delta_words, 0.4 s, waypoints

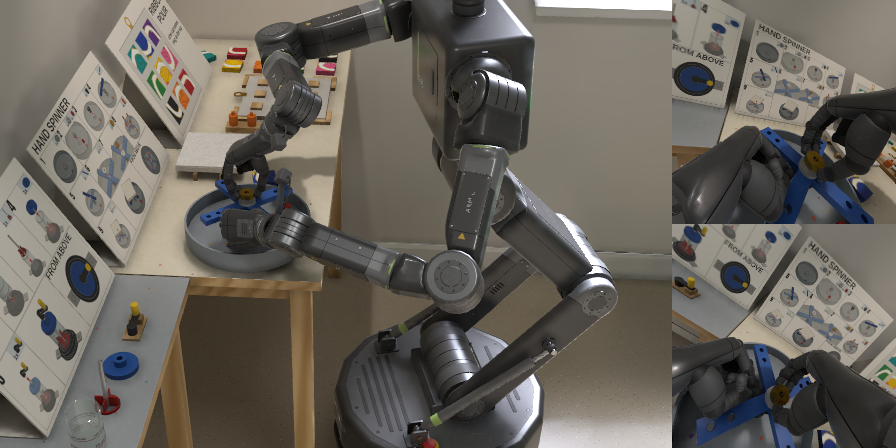R -175 1051 1620, 0 100 0, -99 0 14, 23, tips 13 28 124, 24 67 125, 6 65 125, -10 42 56, -22 42 51. L -180 1088 1585, -1 50 86, 100 0 1, 0, tips 21 -44 80, 18 -46 124, 6 -44 74, -10 -41 66, -22 -39 60. Base. Camera 1162, 0 57 82, 100 0 0

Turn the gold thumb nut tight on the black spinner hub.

R left 1 up 1 away 1 ccw 29 open 7t501497500i500504500m500505500r500500500l500499500 L right 1 down 1 away 3 tipaway 0t500499500i499497501m500500500r500501500l500500500 B500500500
